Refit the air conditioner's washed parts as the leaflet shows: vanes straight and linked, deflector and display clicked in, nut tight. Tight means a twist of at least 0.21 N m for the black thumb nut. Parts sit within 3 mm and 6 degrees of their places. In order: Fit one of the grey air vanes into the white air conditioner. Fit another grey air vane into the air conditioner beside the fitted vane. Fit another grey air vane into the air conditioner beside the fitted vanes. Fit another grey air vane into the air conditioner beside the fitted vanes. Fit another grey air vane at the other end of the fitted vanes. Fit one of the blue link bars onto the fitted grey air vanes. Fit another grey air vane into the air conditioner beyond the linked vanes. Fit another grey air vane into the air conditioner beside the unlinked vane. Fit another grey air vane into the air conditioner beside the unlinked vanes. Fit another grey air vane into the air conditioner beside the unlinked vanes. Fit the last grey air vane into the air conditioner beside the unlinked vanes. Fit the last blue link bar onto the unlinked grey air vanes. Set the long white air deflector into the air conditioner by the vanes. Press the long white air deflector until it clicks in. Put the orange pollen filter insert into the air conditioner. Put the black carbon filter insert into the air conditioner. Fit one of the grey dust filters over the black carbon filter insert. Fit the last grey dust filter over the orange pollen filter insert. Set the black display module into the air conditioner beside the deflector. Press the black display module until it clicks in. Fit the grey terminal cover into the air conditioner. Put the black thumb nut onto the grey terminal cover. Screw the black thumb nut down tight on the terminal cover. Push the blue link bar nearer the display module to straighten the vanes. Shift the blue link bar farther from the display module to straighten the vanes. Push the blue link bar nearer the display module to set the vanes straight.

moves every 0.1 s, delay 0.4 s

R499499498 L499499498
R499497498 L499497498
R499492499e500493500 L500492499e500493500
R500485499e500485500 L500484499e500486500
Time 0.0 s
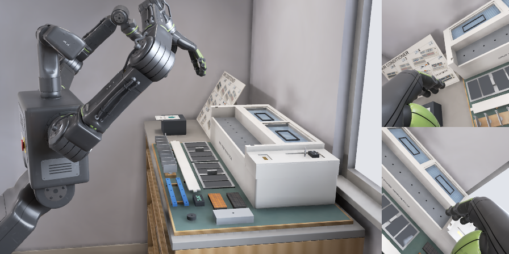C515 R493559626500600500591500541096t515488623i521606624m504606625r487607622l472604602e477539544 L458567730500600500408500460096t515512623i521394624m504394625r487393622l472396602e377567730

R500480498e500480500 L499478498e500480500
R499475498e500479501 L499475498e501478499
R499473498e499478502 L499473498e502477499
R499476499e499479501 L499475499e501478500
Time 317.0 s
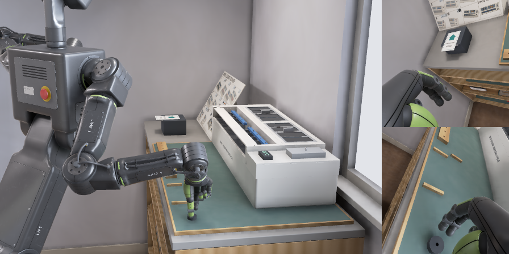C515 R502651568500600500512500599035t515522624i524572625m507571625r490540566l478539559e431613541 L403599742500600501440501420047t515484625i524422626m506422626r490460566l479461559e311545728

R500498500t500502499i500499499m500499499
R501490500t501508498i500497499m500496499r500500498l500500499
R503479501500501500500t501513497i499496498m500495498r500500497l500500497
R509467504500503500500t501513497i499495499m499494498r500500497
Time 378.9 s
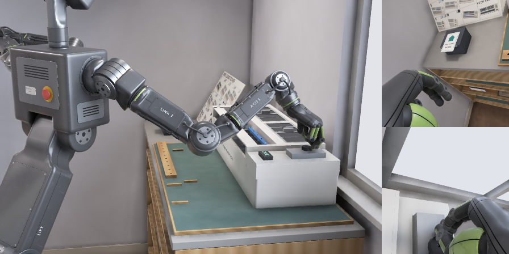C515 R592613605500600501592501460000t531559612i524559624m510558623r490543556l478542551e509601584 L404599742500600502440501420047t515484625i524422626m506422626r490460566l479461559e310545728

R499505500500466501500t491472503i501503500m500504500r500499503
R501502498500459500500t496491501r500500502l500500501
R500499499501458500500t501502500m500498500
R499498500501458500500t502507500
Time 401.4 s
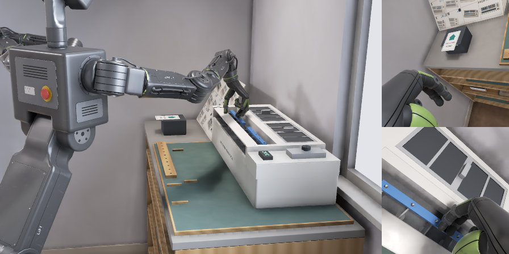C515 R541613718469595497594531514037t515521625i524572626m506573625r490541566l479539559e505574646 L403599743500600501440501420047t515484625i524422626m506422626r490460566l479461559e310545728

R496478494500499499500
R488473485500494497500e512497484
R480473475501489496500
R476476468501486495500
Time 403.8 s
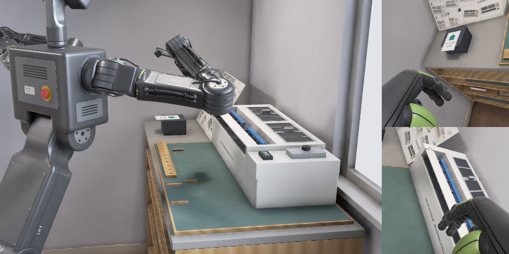C515 R502589667500600501561500579037t515521625i524573626m506573625r490541566l479539559e519569583 L403600743500600501440501420047t515484625i524422626m506422626r490460566l479461559e311545728

R533510517496516505500
R532511516496516505500
R532513515496516504500
R532514515497516504500e500500520
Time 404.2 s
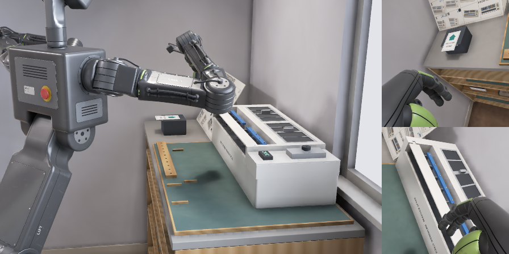C515 R513588672495600497572506569037t515521625i524573626m506573625r490541566l479539559e520570589 L403599743500600501440501420047t515484625i524422626m506422626r490460566l479461559e311545728

R532516515497516505500e499501522
R531517515498516505500e498503524
R530520515498516505500
R529521514499516505500
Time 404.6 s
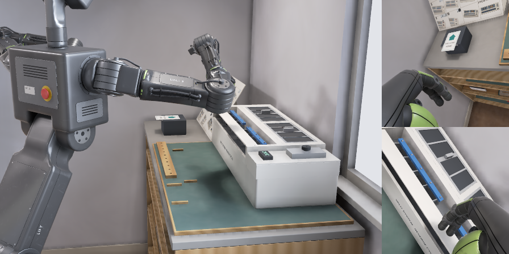C515 R527594680485599492585517550037t515521625i524573626m506573625r490541566l479539559e521572600 L403599742500600501440501420047t515484625i524422626m506422626r490460566l479461559e311545728

R526522512499515505500
R519521508500511503500
R511517504500506501500
R505510501
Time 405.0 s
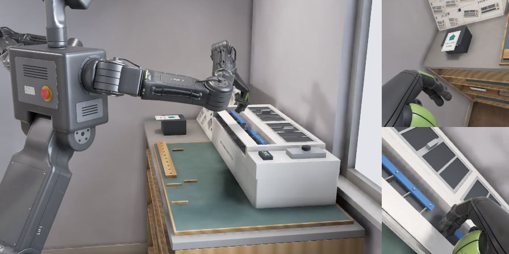C515 R540602687474596493593527527037t515521625i524573626m506573625r490541566l479539559e520573610 L403599743500600501440501420047t515484625i524422626m506422626r490460566l479461559e310545728

hold
R499499499
hold
R499500499
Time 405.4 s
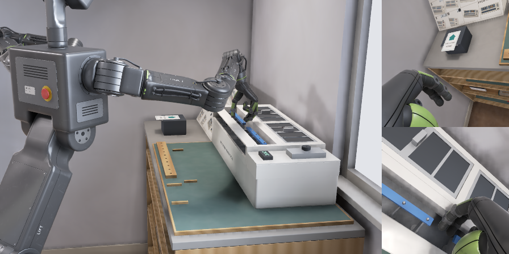C515 R547610691469595496594532514037t515521625i524573626m506573625r490541566l479539559e518575617 L403599743500600501440501420047t515484625i524422626m506422626r490460566l479461559e310545728

R499505500
R499510501501500500500
R498509501
R498504501
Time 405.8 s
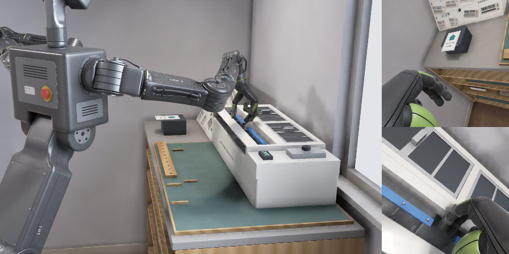C515 R547611691469595496594531514037t515521625i524573626m506573625r490541566l479539559e518575617 L403599742500600501440501420047t515484625i524422626m506422626r490460566l479461559e310545728

R499500502
R499499503
R499499503
R499499502
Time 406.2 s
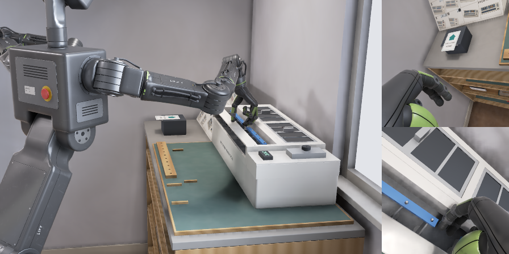C515 R547614692469595497594531514037t515521625i524573626m506573625r490541566l479539559e518577617 L403599743500600501440501420047t515484625i524422626m506422626r490460566l479461559e310545728

R499499502
R499499502
hold
hold
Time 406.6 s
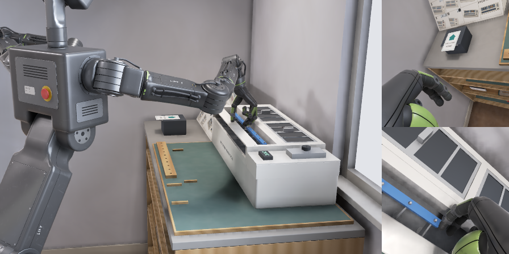C515 R546615693469595497594531514037t515521625i524573626m506573625r490541566l479539559e517577618 L403599743500600501440501420047t515484625i524422626m506422626r490460566l479461559e310545728

hold
hold
hold
hold
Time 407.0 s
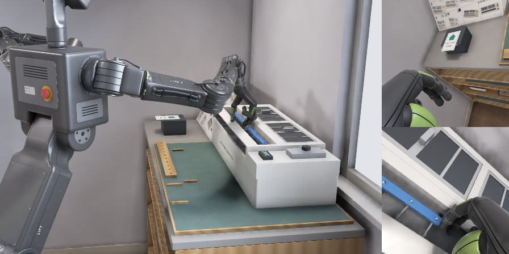C515 R546615694469595497594531514037t515521625i524573626m506573625r490541566l479539559e517577619 L403599742500600501440501420047t515484625i524422626m506422626r490460566l479461559e310545728

R500498496
R501496494t500506500i500495500m500495500
R500490495
R499483500t500506500i500494500m500495500
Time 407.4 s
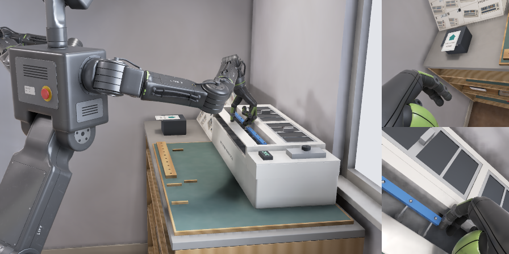C515 R546615694469595497594531514037t515521625i524573626m506573625r490541566l479539559e517577619 L403599742500600501440501420047t515484625i524422626m506422626r490460566l479461559e310545728

R499485510500500495500t500502500i500499500m500499500
R499492519501500490500t501510498i499495499m500495499r500500499l500500499
R499497525502500488500t500502500i500497500m500497500r500500501l501500500
R499500528502500487500t501508498i499495499m500496499r500500499l500500499
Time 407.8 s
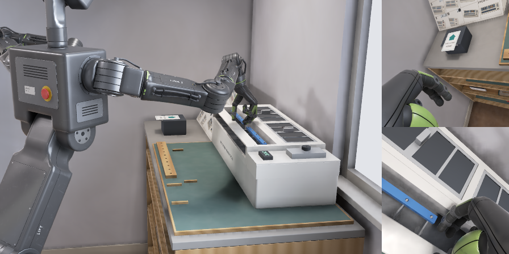C515 R547612693469595497594531514028t515526625i524569626m506568625r490541566l479539559e517576618 L403599742500600501440501420047t515484625i524422626m506422626r490460566l479461559e310545728

R499502528502500486500t500497500i501500500m500500501r500500501l500500501
R499501528502500486500i500501500
R500501527502500486500e491498521
R500502526502500486500
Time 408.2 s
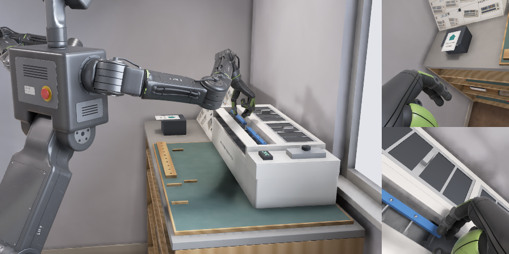C515 R547609702483598498597517514018t515532624i524564625m506564625r490541566l479539559e516575623 L403599743500600501440501420047t515484625i524422626m506422626r490460566l479461559e310545728

R499504520502500489500
R499506513502500493500
R500504505
hold
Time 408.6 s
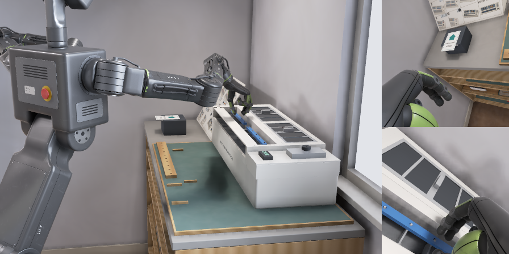C515 R548611714504600501599496514020t515530624i523565625m506564626r490541566l478539560e512575632 L403599743500600501440501420047t515484625i524422626m506422626r490460566l479461559e310545728

hold
hold
hold
R501504498500500499500
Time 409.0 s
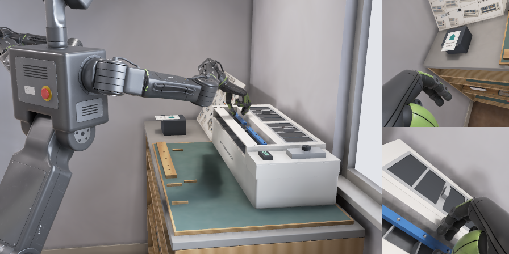C515 R548613720512599503598488514020t515529624i523565625m506564626r490541566l478539560e510576637 L403600743500600501440501420047t515484625i524422626m506422626r490460566l479461559e310545728

R502509497
R502509498
R501506498
R499503498
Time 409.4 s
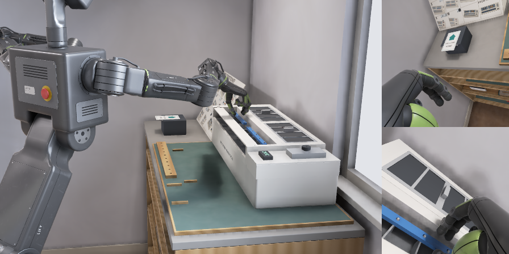C515 R548613720512599503598488514020t515529624i523565625m506564626r490541566l478539560e510576637 L403599743500600501440501420047t515484625i524422626m506422626r490460566l479461559e310545728

R499502498500499501500t500504501i500496501m500495500
Ri500496500
R499502498499500501500t500504500i500495500m500495500
Rt500505500i500494500m501500500
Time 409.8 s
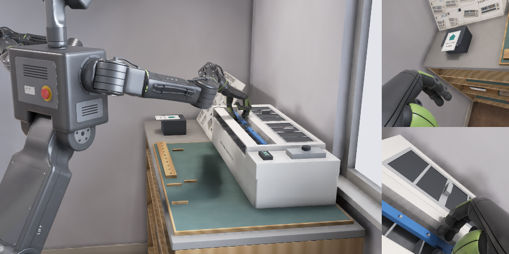C515 R548616719513599503598487514020t515529624i523565625m506563625r490541566l478539560e509578637 L403599743500600501440501420047t515484625i524422626m506422626r490460566l479461559e310545728

R499501498500500501500t500504498i500498499m500498499r500500499l500500499
Rt500507497i499497498m500497498r500500497l501501498
Rt500506498l501500497
Rm500497499r500500497l501500497
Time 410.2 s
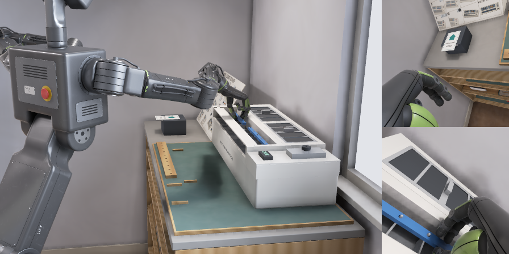C515 R548617719513599502598487515012t515533625i524560626m506559625r490541566l478539560e509578637 L403599743500600501440501420047t515484625i524422626m506422626r490460566l479461559e310545728

Rr500500497
Rl500501498
Rr500501498
hold
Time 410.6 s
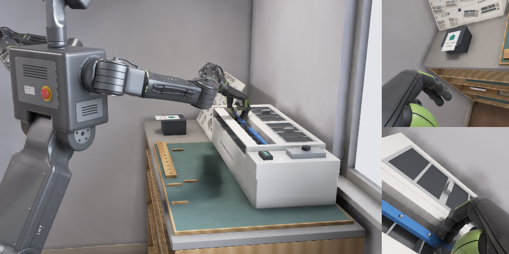C515 R548617719512599503598488515010t515535624i523560625m506559624r490541564l479539558e509578637 L403600743500600501440501420047t515484625i524422626m506422626r490460566l479461559e310545728

hold
hold
hold
hold
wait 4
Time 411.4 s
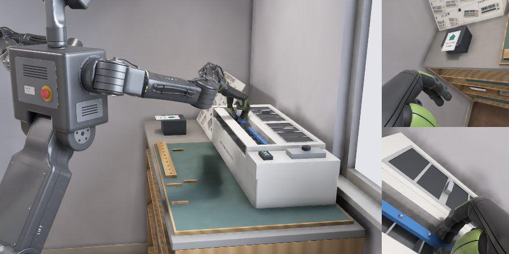C515 R548617719512599502598488515010t515535624i523560625m506559625r490541560l479540555e509578637 L403599743500600501440501420047t515484625i524422626m506422626r490460566l479461559e310545728

hold
hold
hold
hold
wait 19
